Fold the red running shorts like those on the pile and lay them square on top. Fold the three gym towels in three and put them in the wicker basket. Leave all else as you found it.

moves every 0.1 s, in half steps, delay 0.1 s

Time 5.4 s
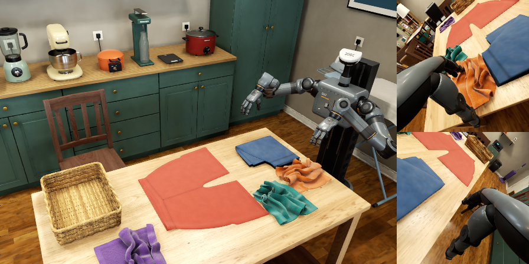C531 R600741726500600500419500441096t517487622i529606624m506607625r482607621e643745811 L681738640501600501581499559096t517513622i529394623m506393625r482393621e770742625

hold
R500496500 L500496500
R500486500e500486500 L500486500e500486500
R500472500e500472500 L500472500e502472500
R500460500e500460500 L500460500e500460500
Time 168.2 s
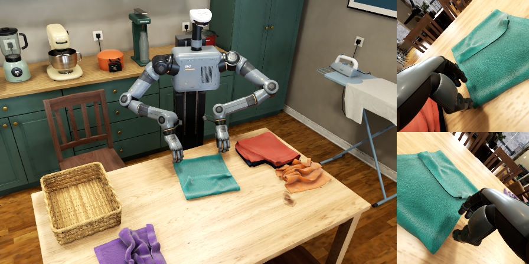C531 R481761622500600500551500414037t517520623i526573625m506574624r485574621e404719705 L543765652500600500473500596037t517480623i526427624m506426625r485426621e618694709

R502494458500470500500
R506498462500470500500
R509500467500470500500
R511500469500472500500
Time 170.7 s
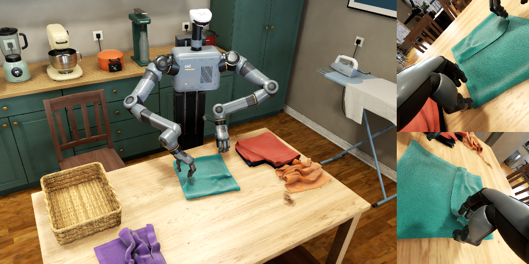C531 R495765600490599501599510488037t517520623i526573625m506574624r485574621e420706668 L543765652500600500473500596037t517480623i526427624m506426625r485426621e618694709

R535516507501488508500
R533528507
R518538506500498500500
R502540502
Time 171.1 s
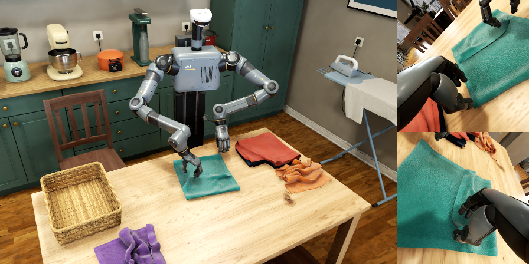C531 R502769601483598501598517497037t517520623i526573625m506574624r485574621e428706664 L543765652500600500473500596037t517480623i526427624m506426625r485426621e618694709

R488528499
R476512496
R463504492
R452502494
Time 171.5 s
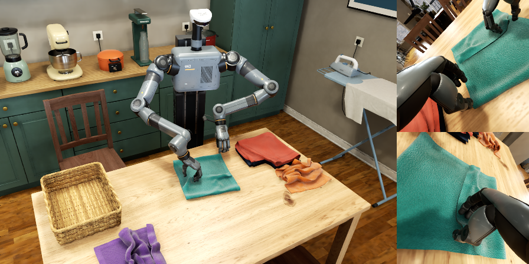C531 R501775601483599501598517498037t517520623i526573625m506574624r485574621e428708665 L543765652500600500473500596037t517480623i526427624m506426625r485426621e618694709

R449500491
R449498489e473486506
R449500489
R449500489
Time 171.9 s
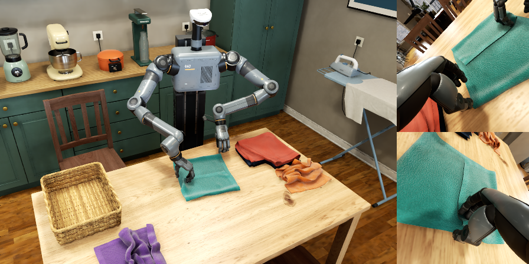C531 R490775599483599500599517498037t517520623i526573625m506574625r485574621e423706666 L543765652500600500473500596037t517480623i526427624m506426625r485426621e618694709

R456500496500502500500
R464496501500506500500
R475486508500512496500
R483472514499520492500
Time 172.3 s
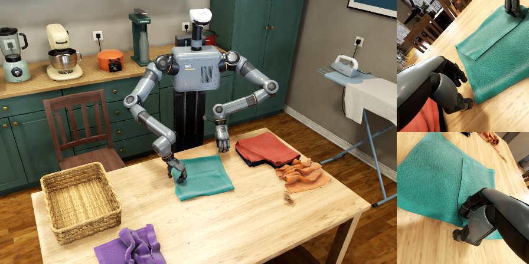C531 R481775598483599501598517496037t517520623i526573625m506574625r485574621e418705668 L543765652500600500473500596037t517480623i526427624m506426625r485426621e618694709

R484460519499526492500
R484454521499526492500
R486462521499526492500
R490474523499526494500
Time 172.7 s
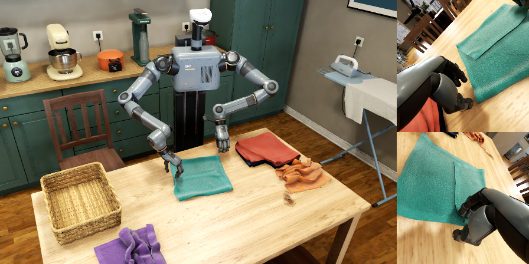C531 R477767602489599502597511479037t517520623i526573625m506574625r485574621e409703675 L543765652500600500473500596037t517480623i526427624m506426625r485426621e618694709

R494484524498528496500
R498488526498528496500
R503492530498528496500
R507492531496528496500
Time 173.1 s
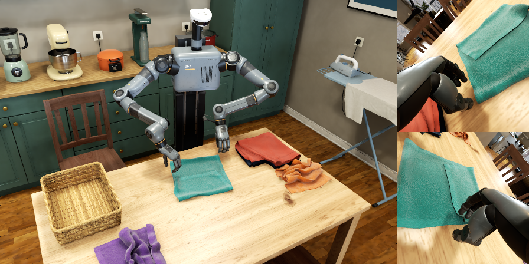C531 R476763607493600503591507460037t517520623i526573625m506574625r485574621e401702683 L543765652500600500473500596037t517480623i526427624m506426625r485426621e618694709

R511494533496528496500
R513494533498528498500
R517496536498528498500
R517496536498528496500
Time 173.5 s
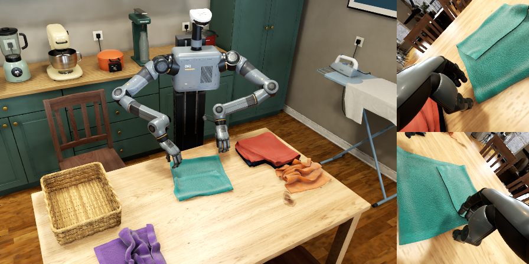C531 R478761614496600502581504441037t517520623i526573625m506574625r485574621e398704690 L543765652500600500473500596037t517480623i526427624m506426625r485426621e618694709

R515498536498528496500
R513500535498528498500
R513502537498528498500
R511502535498528498500
